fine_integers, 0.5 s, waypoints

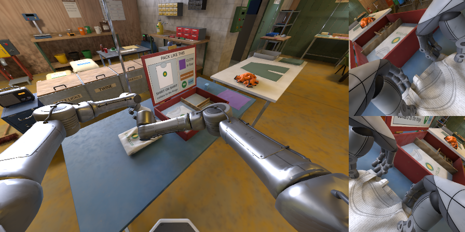R 639 118 33, -7 11 -99, 78 -61 -12, 39, tips 14 23 134, 25 79 135, 7 79 135, -12 79 131. L 742 199 33, -10 9 -99, -40 91 12, 39, tips 14 -23 134, 25 -79 135, 7 -79 135, -11 -79 131. Base. Head 0 42. Camera 141 2 649, 74 0 -67, 0 -100 0
63925,11790,3317,-27082,-13157,153,3932,1408,2317,13395,2492,7863,13488,658,7875,13482,-1154,7897,13125,74249,19892,3295,6347,-29923,-1617,3939,1407,-2309,13394,2470,-7880,13531,663,-7856,13540,-1146,-7902,13125,0,0,0,-15,7329

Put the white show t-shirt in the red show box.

63969,11768,1665,-27098,-13154,114,3952,1434,2291,13399,2489,7869,13486,655,7881,13478,-1150,7904,13122,74242,19874,1688,6360,-29954,-1607,3951,1433,-2282,13397,2468,-7886,13529,659,-7833,13539,-1142,-7956,13119,18,-21,-1,-25,7332
